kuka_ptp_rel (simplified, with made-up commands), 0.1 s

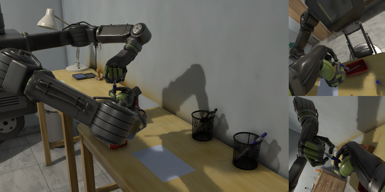R joints 63 55 -96 106 32 37 130, 399 -43 199, -40 89 21, 91 41 -2, 2, tips 18 33 107, 19 55 108, 6 45 63, -10 43 56, -22 42 51. L joints 93 1 -87 60 135 -104 -97, 399 -54 220, -13 -1 -99, 95 29 -13, 6, tips 20 -30 107, 20 -58 108, 7 -44 64, -10 -41 57, -22 -40 52. Torso joints 352. Base. Camera -32 -1092 564, 45 83 -33, 88 -48 -2

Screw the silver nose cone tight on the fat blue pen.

R: GRIP(0.0)
L: PTP_REL {A1 0.72, A2 -0.16, A3 0.72, A4 -0.41, A5 0.38, A6 -0.84, A7 0.59}
L: GRIP(23.2)
L: SET_thumb({thumb_x -0.3, thumb_y -1.8, thumb_z 1.1})
L: SET_index({index_x -0.1, index_y 1.7, index_z -0.1})
L: SET_middle({middle_x 0.0, middle_y -1.0, middle_z 1.0})
L: SET_ring({ring_x 0.1, ring_y 1.1, ring_z 1.1})
